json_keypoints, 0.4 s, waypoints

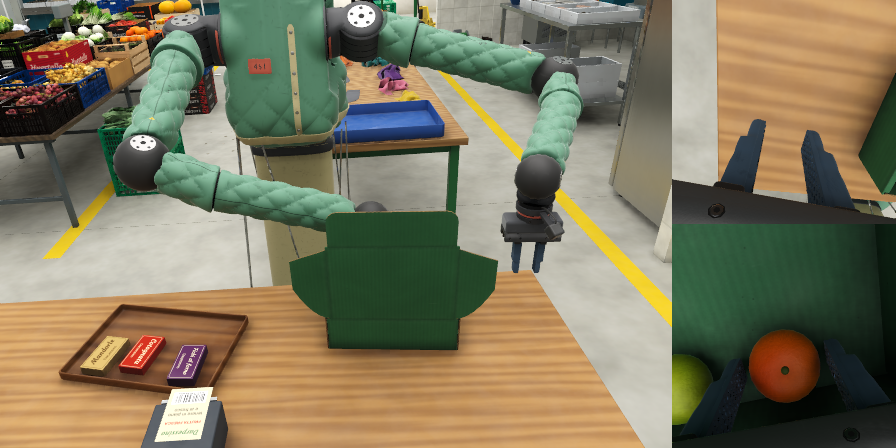R 630 224 26, 5 -1 -100, -11 -99 0, 66. L 702 550 146, 0 0 -100, -10 -99 0, 32. Base. Camera 1619 162 778, -88 -1 -48, 2 100 -6
{"right": {"points": [624.0, 225.6, 145.9, 635.2, 267.0, 25.9, 625.7, 181.6, 26.3]}, "left": {"points": [701.8, 550.4, 265.7, 699.4, 524.7, 145.7, 704.6, 576.2, 145.7]}, "base": [0.0, 0.0, 0.000]}

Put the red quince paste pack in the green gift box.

{"right": {"points": [622.9, 224.4, 161.8, 634.7, 267.3, 42.2, 625.1, 181.1, 41.8]}, "left": {"points": [701.3, 550.6, 265.5, 699.6, 524.8, 145.5, 704.8, 576.3, 145.5]}}
